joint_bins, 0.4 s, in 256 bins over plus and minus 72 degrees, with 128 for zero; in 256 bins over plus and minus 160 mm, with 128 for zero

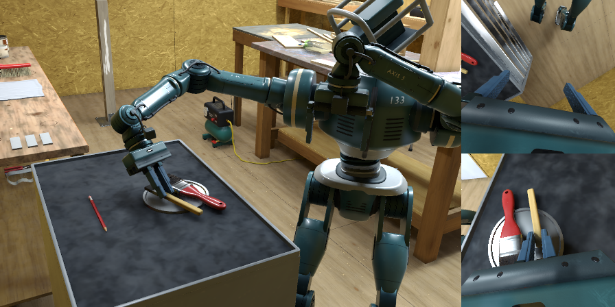R joints -47 109 32 69 -29 74 -89, 483 -466 30, 26 61 -74, 92 -38 1, 15. L joints 109 -3 -70 70 102 -114 79, 410 -73 195, 0 0 -100, 0 100 0, 110. Torso joints 359. Camera 1396 -26 584, -88 -26 -41, -30 95 2

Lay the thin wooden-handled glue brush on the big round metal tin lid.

125 129 128 128 129 126 127 2 128 128 128 128 128 128 128 255 128
